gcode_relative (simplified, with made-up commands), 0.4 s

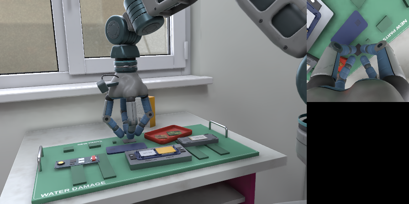R 530 285 37, 0 1 -100, 98 19 0, 22, tips 0 -18 156, 21 0 156, 0 22 156, -22 0 156. Camera -116 274 246, 98 -9 -20, -10 -99 -3

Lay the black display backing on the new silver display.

G91 G1 X0.2 Y0.4 Z-11.2 A0.0 B0.0 C0.0 S16.3
M100 (thumb) 0.0 1.8 -0.7
M100 (index) -3.2 0.0 -0.4
M100 (middle) 0.0 -2.3 -0.8
M100 (ring) 3.9 0.0 -0.4
